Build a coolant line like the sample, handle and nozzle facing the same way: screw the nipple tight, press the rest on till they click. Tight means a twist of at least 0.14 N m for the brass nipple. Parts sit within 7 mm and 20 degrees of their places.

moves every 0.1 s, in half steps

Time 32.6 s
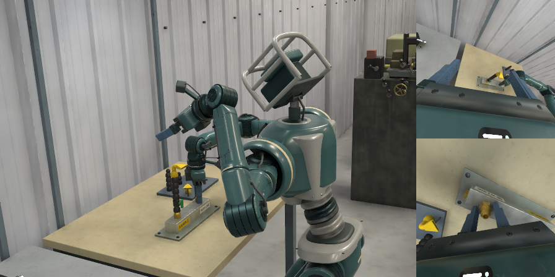C516 R483685681500600500522501403033e532630738 L472588585433545559553472580110e518621506

hold
hold
hold
hold
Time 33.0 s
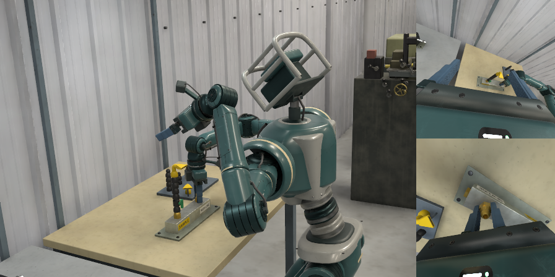C516 R483685681499600500528500404023e532630738 L472588585433545559553472580110e518621506

R500500500500546500500
R500500500500592500500
R500500500500612500500
R500500500498614501500
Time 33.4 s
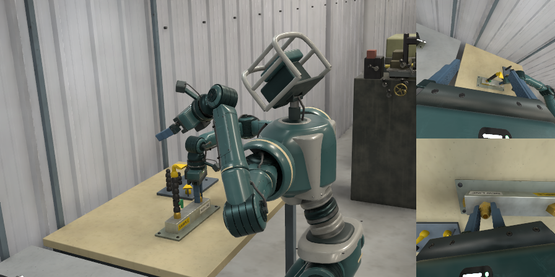C516 R483685681500600500477500403023e532631738 L472588585433545559553472580110e518621506

R500500500498614501500
R500500500498614501500
R500500500498614501500
R500500500498614501500
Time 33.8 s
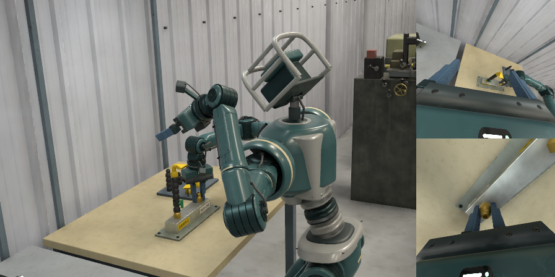C516 R483685681500600501408500461023e532633738 L472588585433545559553472580110e518621506

R500500500498612501500
R499500498498612501500
R499500498498614501500
R499500498498614504500
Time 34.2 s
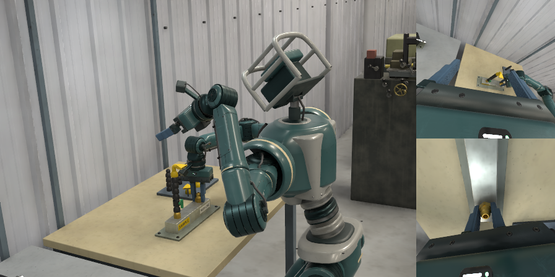C516 R483685682501600501409500541023e532635737 L472588585433545559553472580110e518621506

R499500498500614503500
R499500498500614503500
R499500498500614503500
R499500498500614503500
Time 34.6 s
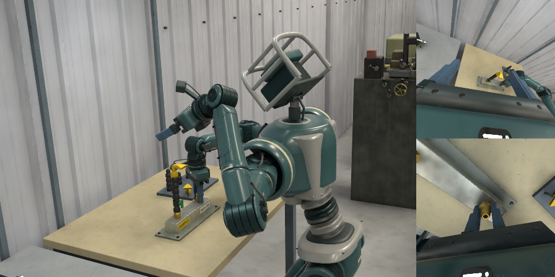C516 R483685681500600500468500595023e532637737 L472588585433545559553472580110e518621506

R499500498500614503500
R499500498500612503500
R499500498500612503500
R500500500500610503500
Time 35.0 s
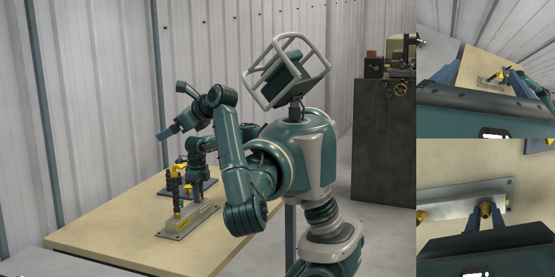C516 R483685681500600500547500588023e533640737 L472588585433545559553472580110e518621506

R500500500500592503500
R500500500501570502500
R500500500501560502500
R500500500501558502500e500500500
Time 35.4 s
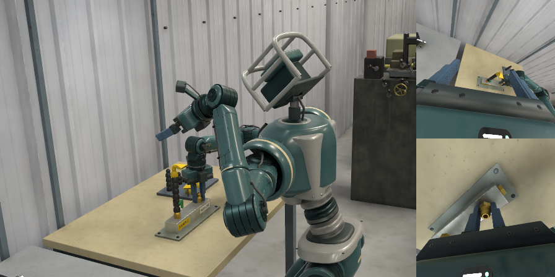C516 R483685681500600500585500553023e533642736 L472588585433545559553472580110e518621506

R500500500501558502500
R500500500501558502500
R500500500501558502500
R500500500500556500500
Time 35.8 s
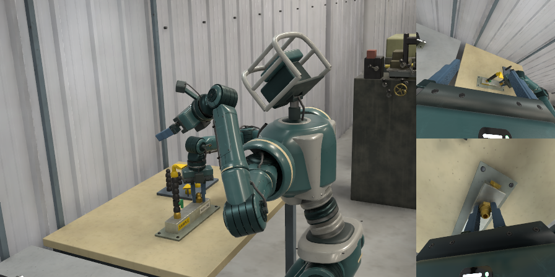C516 R483685681499600500599501516025e533642736 L472588585433545559553472580110e518621506

R500500500500492500500
hold
hold
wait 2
R500500500500502500511
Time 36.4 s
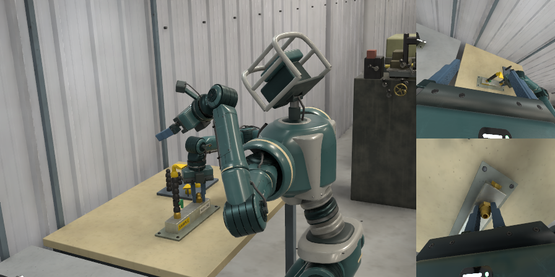C516 R483685681500600500597500525023e533642736 L472588585433545559553472580110e518621506

hold
hold
hold
hold
hold
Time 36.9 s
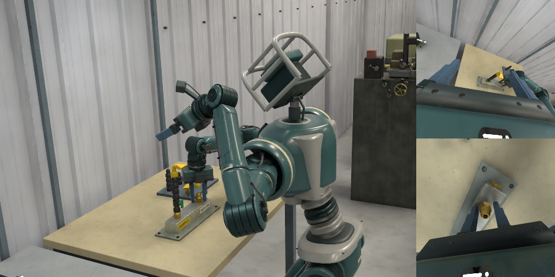C516 R483685681500600500597500524034e533642736 L472588585433545559553472580110e518621506

R501482504500500500510
R499464514500496500500e502468512
R496456545504484502500e512446527
R495460578510468502500
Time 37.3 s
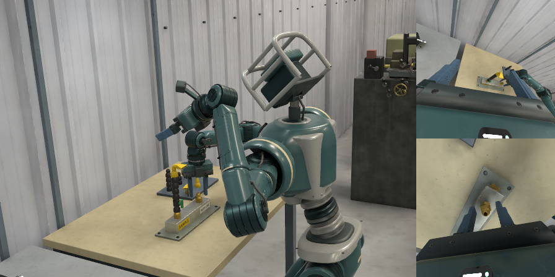C516 R483679685499600501596501529044e534636738 L472588585433545559553472580110e518621506

R494470602515454506500
R492478611515446508500
R491486613518440511500
R491488610517436514500
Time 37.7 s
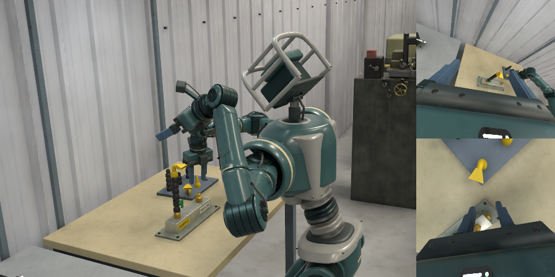C516 R481674707491599510578501562044e544630748 L472588585433545559553472580110e518621506

R490492606516434515500
R490494603514434517500
R487494600511432519500
R488496597510432521500
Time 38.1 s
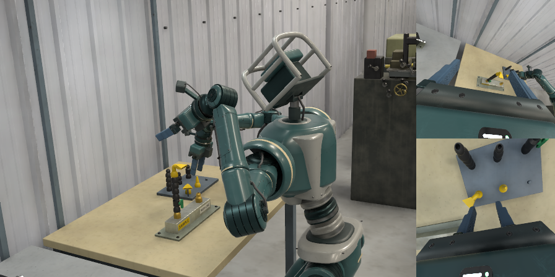C516 R479673729473596511540501591044e560629756 L472588585433545559553472580110e518621506

R489496598508432522500
R491496597505434522500
R491498597502436521500
R491500597500438521500
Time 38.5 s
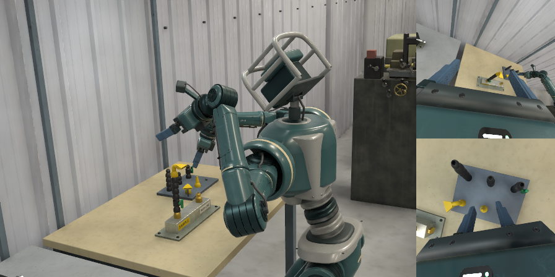C516 R477672747458591499499501600044e574631759 L472588585433545559553472580110e518621506

R492502596497442518500
R492506593496448517500
R489512577496458514500
R489518562498468510500
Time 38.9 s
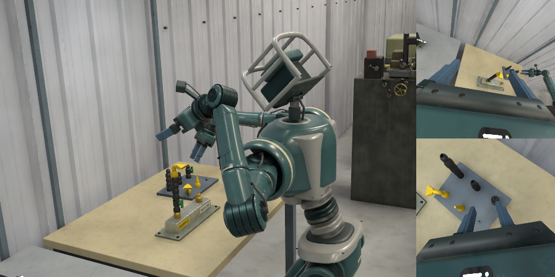C516 R474673768450583476458501591044e573634759 L472588585433545559553472580110e518621506

R490520537500482506500
R490522516501492502500
R494514502
R497506500
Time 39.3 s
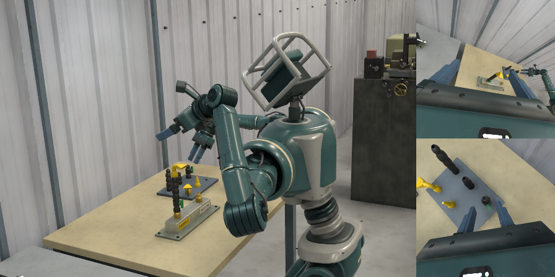C516 R472677773451582471450500586044e567635757 L472588585433545559553472580110e518621506

hold
hold
hold
R489518493
R478538490
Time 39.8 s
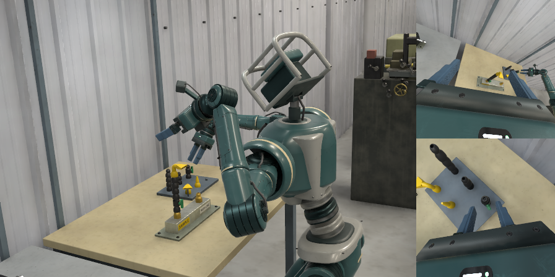C516 R471678773451582472450500587044e567636757 L472588585433545559553472580110e518621506

R471554485
R474556485
R481546487
R489532493500500500460
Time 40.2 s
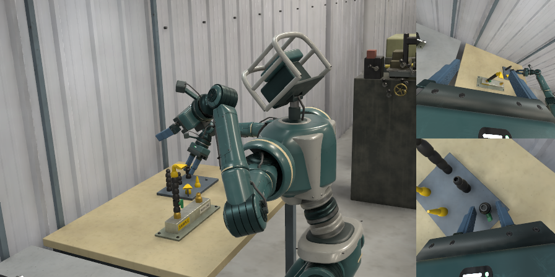C516 R466689770451582471450500587044e561640754 L472588585433545559553472580110e518621506

R492514496498500501460
R497504500500500500460
R500500500500500500465
hold
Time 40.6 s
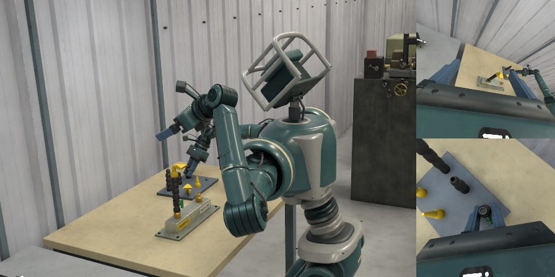C516 R465691769451582471450500587024e560641754 L472588585433545559553472580110e518621506

hold
hold
hold
R500480497
R501456492500504500500
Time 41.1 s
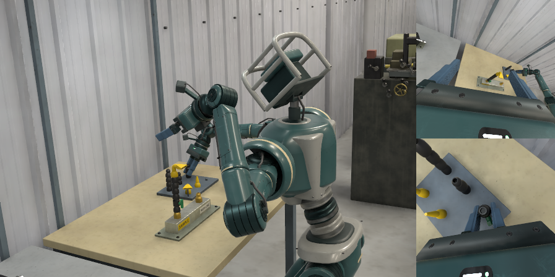C516 R465690769451582471450501587023e561641754 L472588585433545559553472580110e518621506

R503432469501514502500
R507424444501524502500
R511432417500532500500
R513446400498540501500
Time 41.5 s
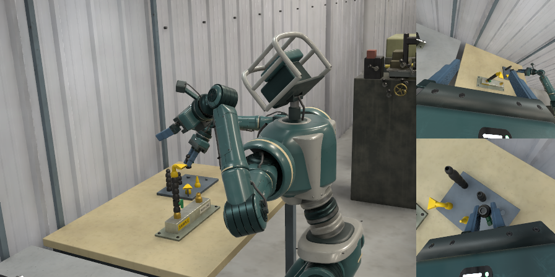C516 R467674756446582482468499595023e570635758 L472588585433545559553472580110e518621506

R513462389498544501500
R515470385497548500500
R517476384497552500500
R517480384497552500500
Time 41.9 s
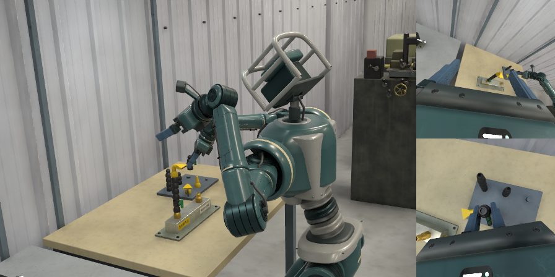C516 R471668732443582502503499600023e573632759 L472588585433545559553472580110e518621506

R518484385498554501500
R518488385500554500500
R520490384499552498500
R521492383499550498500
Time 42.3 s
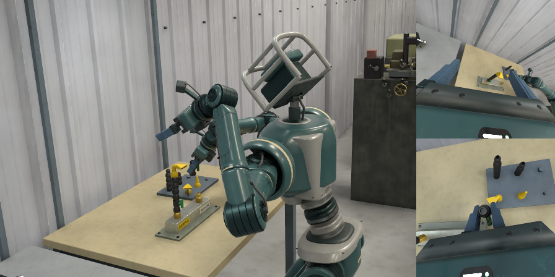C516 R476666708447582523540500592023e555632754 L472588585433545559553472580110e518621506

R522496384498546501500e380492429
R522500387498540501500e386462421
R518506404499532498500e407446427
R513514423499524498500e429450434
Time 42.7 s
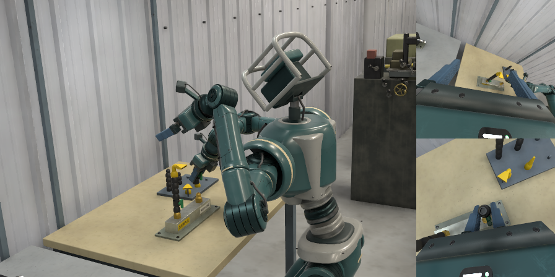C516 R480666687455582536562500578023e532626739 L472588585433545559552472580110e518621506

R510522453499514498500e460466456
R505524478e482476479
R502516493e496486495
R500506497498500501500e500494500
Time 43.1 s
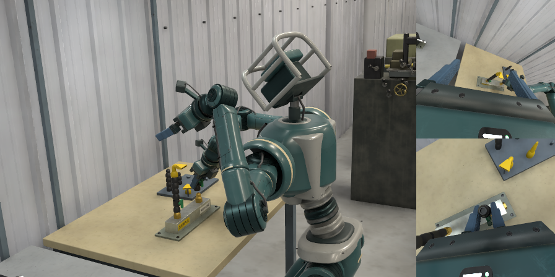C516 R481670682457582538566500575023e527621732 L472588585433545559553472580110e518621506

R500502500
hold
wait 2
R501502502
R503506503e500492497
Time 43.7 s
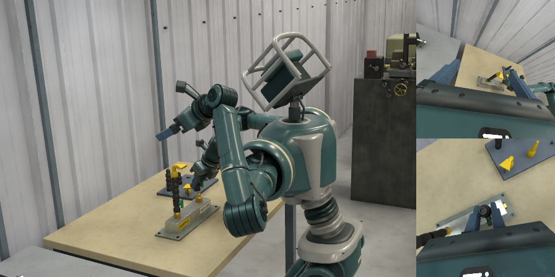C516 R481671682457582538566500575023e527621733 L472588585433545559553472580110e518621506

R503510503e500486497
R503510503e500484497
R504510505e502490499
R503510503
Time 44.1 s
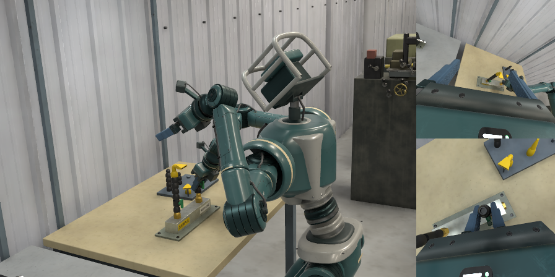C516 R481672683457582538566500575023e527618733 L472588585433545559553472580110e518621506

R501512502
R500510500
R500510500
R500510500
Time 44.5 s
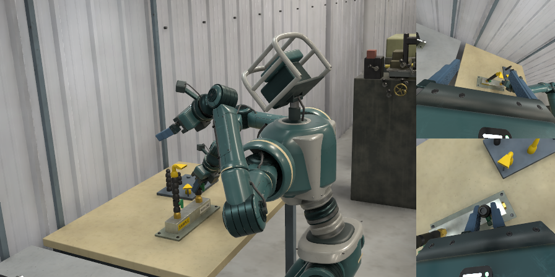C516 R482675683457582538566500575023e527619733 L472588585433545559553472580110e518621506

R500512500
R498514501
R498516501
R498520501
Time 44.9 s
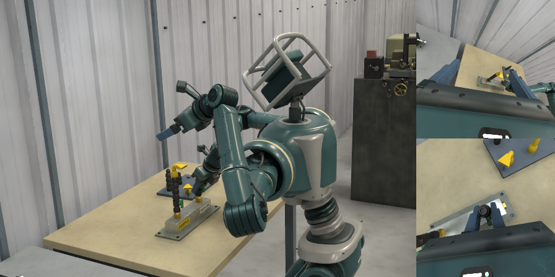C516 R482676683456582538566500575023e527620733 L473588585433545559553472580110e518621506

R498522501
R498526501
R498500501500500500500
R498500501499500498500
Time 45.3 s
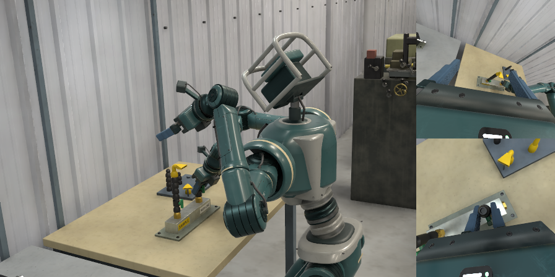C516 R482676683456581538566500575023e527620733 L472588585433545559553472580110e518621506

hold
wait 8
R497498500
hold
hold
